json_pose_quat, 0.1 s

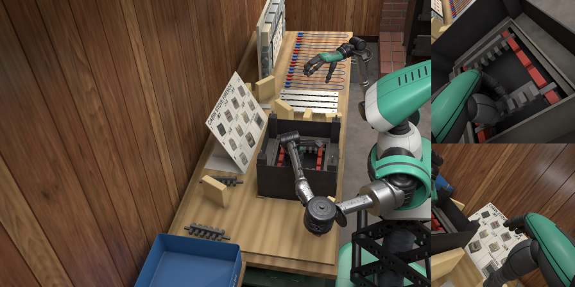R 362 -364 314, 47 33 -82, 68 46 57, 96, tips 15 -12 123, 21 106 124, 4 106 125, -13 107 122, -28 104 102. L 402 18 118, -3 16 -99, 1 99 16, 0, tips 16 -55 117, 22 -58 125, 5 -59 124, -12 -58 120, -27 -58 109. Base. Camera 258 1339 1360, 26 -73 -63, -96 -25 -11
{"right": {"position": [0.362, -0.364, 0.314], "rotation": [0.135, 0.445, 0.843, 0.270], "gripper": 0.096, "thumb": [0.015, -0.012, 0.123], "index": [0.021, 0.106, 0.124], "middle": [0.004, 0.106, 0.125], "ring": [-0.013, 0.107, 0.122], "little": [-0.028, 0.104, 0.102]}, "left": {"position": [0.402, 0.018, 0.118], "rotation": [0.017, -0.001, -0.997, -0.081], "gripper": 0.000, "thumb": [0.016, -0.055, 0.117], "index": [0.022, -0.058, 0.125], "middle": [0.005, -0.059, 0.124], "ring": [-0.012, -0.058, 0.120], "little": [-0.027, -0.058, 0.109]}, "base": [0.000, 0.000, 0.000]}

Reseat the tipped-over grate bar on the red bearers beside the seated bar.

{"right": {"position": [0.362, -0.362, 0.314], "rotation": [0.135, 0.444, 0.844, 0.269]}, "left": {"position": [0.403, 0.022, 0.119], "rotation": [0.017, -0.002, -0.999, -0.051], "thumb": [0.019, -0.069, 0.109], "index": [0.020, -0.042, 0.118], "middle": [0.004, -0.051, 0.122], "ring": [-0.012, -0.057, 0.120], "little": [-0.027, -0.057, 0.109]}}
